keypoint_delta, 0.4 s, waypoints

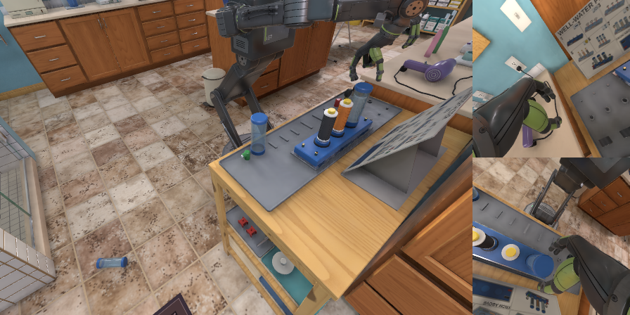R 440 356 744, 16 94 -30, -47 34 81, 72, tips 15 3 125, 24 91 125, 6 90 125, -10 40 66, -22 39 59. L 666 331 992, 2 100 -4, -62 4 79, 41, tips 15 -19 124, 23 -74 126, 6 -75 126, -10 -40 66, -22 -39 60. Base. Camera 1379, -2 70 71, 100 3 0

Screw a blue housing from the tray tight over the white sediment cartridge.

R478499469586500615493501494t500500500i500500500m500500500r500500500l500500500 L500500500502500497497500504t500501500i500499500m500500500r500500500l500500499 B500500500
